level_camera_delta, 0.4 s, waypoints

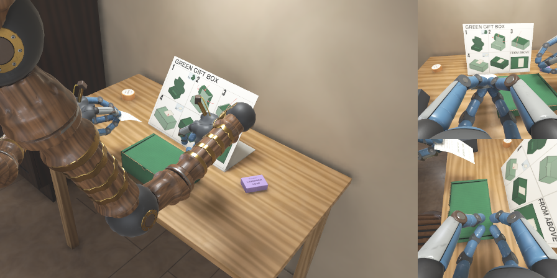R -5 788 1031, -47 73 50, 87 48 11, 22, tips 0 -20 179, 21 0 179, 0 21 179, -21 0 179. L -268 743 1106, 69 33 65, 65 -67 -36, 3, tips 0 12 177, 12 1 177, 0 -10 176, -11 0 177. Base. Camera 943, 4 60 80, 100 -7 0

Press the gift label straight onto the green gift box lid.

R500500500500500500499t500500500i501500500m500500500r500499500 L632529422499508501497t500496497i498499499m498510494r507500496 B500500500
